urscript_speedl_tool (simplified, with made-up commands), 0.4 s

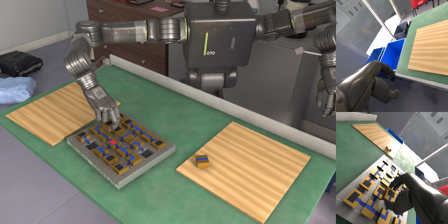R -202 625 848, 0 100 1, 75 1 -66, 30, tips 15 24 124, 23 69 125, 6 69 125, -10 43 56, -22 42 51. L 513 563 844, 0 100 0, -7 0 100, 38, tips 15 -20 124, 24 -73 126, 6 -73 126, -10 -40 66, -22 -39 60. Base. Camera 704, 0 57 82, 100 0 0

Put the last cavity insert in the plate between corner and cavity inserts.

right: speedl(in_tool([0.028, 0.280, 0.000, 0.00, 0.01, 0.11]), a=5)
right: rq_move(214)
right: set_thumb([-0.002, 0.000, 0.002])
right: set_index([0.001, -0.001, 0.002])
right: set_middle([0.001, -0.003, 0.000])
right: set_ring([0.000, 0.000, 0.000])
right: set_little([0.000, 0.000, 0.000])
left: speedl(in_tool([-0.001, -0.001, 0.001, 0.00, 0.00, 0.00]), a=5)
left: rq_move(155)
left: set_thumb([0.000, 0.000, 0.000])
left: set_index([0.000, 0.000, 0.000])
left: set_middle([0.000, 0.000, 0.000])
left: set_ring([0.000, 0.000, 0.000])
left: set_little([0.000, 0.000, 0.000])
set_base([0.000, 0.000, 0.000])
